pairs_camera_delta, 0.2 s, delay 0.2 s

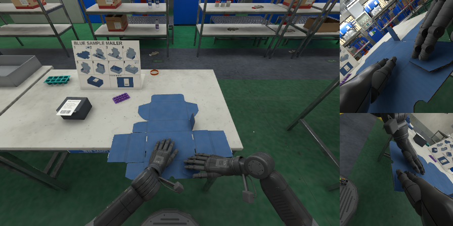R 159 268 592, -9 69 72, -91 -34 22, 31, tips 56 104 74, 27 144 96, 5 156 99, -18 145 97, -40 123 85. L -20 232 658, 6 48 88, -27 85 -45, 30, tips 55 -104 74, 27 -143 97, 4 -154 101, -18 -144 98, -40 -124 84. Base. Head 0 46. Camera 1405, 0 -68 -74

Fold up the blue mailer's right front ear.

R: position x=+29 y=-19 z=-31 rotation rx=-2.3 ry=+2.5 rz=+2.7 grip=-2 thumb thumb_x=+0 thumb_y=+1 thumb_z=+0 index index_x=+0 index_y=-1 index_z=+1 middle middle_x=-1 middle_y=-2 middle_z=+3 ring ring_x=+0 ring_y=+0 ring_z=+1 little little_x=+0 little_y=+0 little_z=+0 | L: position x=-1 y=+0 z=-1 rotation rx=-3.1 ry=-0.5 rz=+0.5 grip=-10 thumb thumb_x=+0 thumb_y=+0 thumb_z=+0 index index_x=-1 index_y=+6 index_z=+6 middle middle_x=+1 middle_y=+13 middle_z=+13 ring ring_x=+0 ring_y=+2 ring_z=+1 little little_x=+0 little_y=+0 little_z=+0 | base forward=+0 left=+0 turn_left=+0.0 | head pan=+0.1 tilt=-0.1
